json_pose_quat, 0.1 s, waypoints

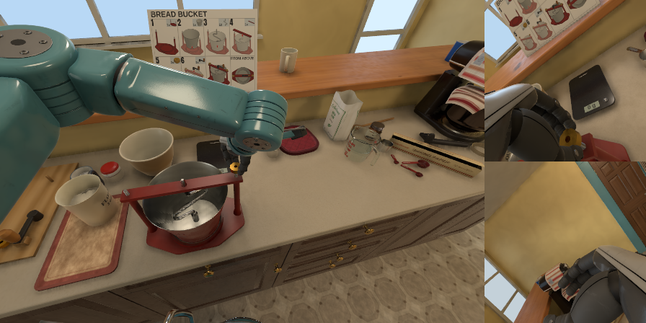R 506 -446 530, 99 0 -14, 0 -100 0, 40, tips 15 19 124, 21 74 125, 4 74 125. L 441 47 234, 0 0 -100, -81 -59 1, 20, tips 15 -30 124, 23 -64 125, 6 -66 125. Base. Head 5 46. Camera 113 7 589, 70 6 -72, 8 -100 0
{"right": {"position": [0.506, -0.446, 0.530], "rotation": [0.000, 0.755, 0.001, 0.656], "gripper": 0.040, "thumb": [0.015, 0.019, 0.124], "index": [0.021, 0.074, 0.125], "middle": [0.004, 0.074, 0.125]}, "left": {"position": [0.441, 0.047, 0.234], "rotation": [0.003, 0.892, -0.452, -0.001], "gripper": 0.020, "thumb": [0.015, -0.030, 0.124], "index": [0.023, -0.064, 0.125], "middle": [0.006, -0.066, 0.125]}, "base": [0.000, 0.000, 0.000], "head": [0.081, 0.799]}

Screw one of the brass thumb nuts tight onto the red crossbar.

{"right": {"rotation": [-0.001, 0.756, 0.004, 0.654], "thumb": [0.015, 0.020, 0.124], "middle": [0.004, 0.075, 0.125]}, "left": {"position": [0.441, 0.047, 0.227], "rotation": [0.003, 0.890, -0.456, 0.004], "gripper": 0.006, "thumb": [0.017, -0.052, 0.116], "index": [0.022, -0.054, 0.122], "middle": [0.006, -0.053, 0.120]}, "base": [0.000, 0.001, 0.000], "head": [0.087, 0.798]}
